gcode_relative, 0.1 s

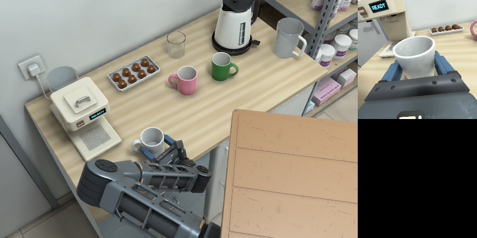R 626 -433 68, 79 -59 -17, -60 -80 0, 78. Camera 415 251 1196, 10 -58 -81, -99 -16 -1

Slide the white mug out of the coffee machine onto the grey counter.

G91 G1 X0.6 Y0.8 Z-5.2 A0.2 B-0.3 C-0.6 S68.0
